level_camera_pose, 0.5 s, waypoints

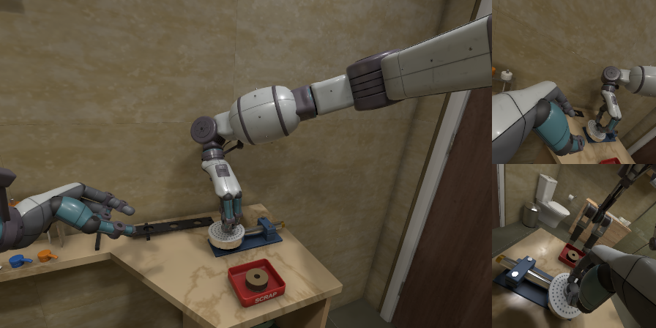R -30 389 621, 1 100 1, 39 1 -92, 18, tips 21 39 153, 34 78 155, 9 78 154. L -219 282 432, 78 50 38, 42 4 -91, 29, tips 22 -24 153, 22 -92 155, 8 -54 93. Base. Camera 476, 2 33 94, 100 -6 0
R493597405501600501539501408018t500500500i500500500m500500500 L445571358578550538542504409029t500500500i500500500m500500500 B500500500

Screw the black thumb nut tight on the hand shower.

R493597405501600501436501424003t503523493i497487496m499491497 L446571358578550538542504409028t501500500 B499500500
